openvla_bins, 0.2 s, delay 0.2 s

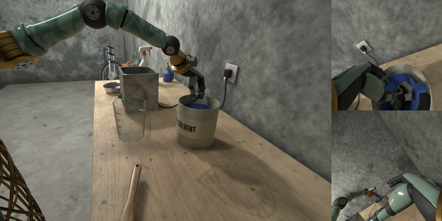R -223 -61 105, 5 -35 94, 100 1 -5, 81, tips 13 -10 103, 18 89 104, 3 90 105. L 112 -48 615, 13 95 27, -68 28 -67, 21, tips 13 -22 104, 18 -56 105, 3 -56 105. Camera 385, 4 -91 -42

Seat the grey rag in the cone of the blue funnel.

128 128 128 128 128 128 255 128 128 128 128 128 128 128 128 128 128 120 125 123 130 124 68 128 128 128 128 128 128 128 128 128
